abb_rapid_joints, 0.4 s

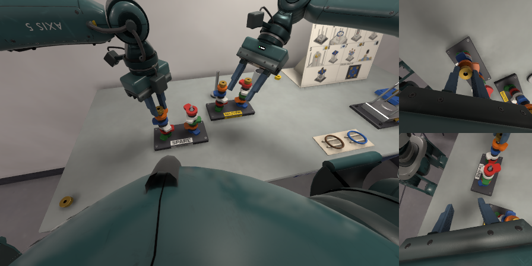R joints 120 57 -115 102 141 -82 98, 394 -192 194, -29 50 -82, 87 50 0, 54. L joints 109 24 -99 102 -73 85 122, 417 47 151, 0 -1 -100, 72 -69 1, 27. Torso joints 358. Base. Head -11 53. Camera 101 -15 427, 59 -12 -80, -20 -98 0
T_ROB_R: MoveAbsJ [120.0,56.8,-114.6,101.5,140.7,-81.8,97.7], vmax, fine, tool0;
T_ROB_R: g_MoveTo 54.0;
T_ROB_L: MoveAbsJ [109.2,23.7,-98.9,102.0,-73.0,84.9,122.3], vmax, fine, tool0;
T_ROB_L: g_MoveTo 26.8;
Set_torso [358.1];
Set_base [0.0,0.0,0.0];
Set_head [-11.4,53.4];

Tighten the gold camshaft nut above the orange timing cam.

T_ROB_R: MoveAbsJ [119.9,56.8,-114.6,101.4,140.8,-81.9,97.6], vmax, fine, tool0;
T_ROB_L: MoveAbsJ [106.1,23.8,-95.6,101.7,-75.5,87.5,70.7], vmax, fine, tool0;
T_ROB_L: g_MoveTo 0.1;
Set_base [-0.2,-0.1,0.0];
Set_head [-11.5,53.2];
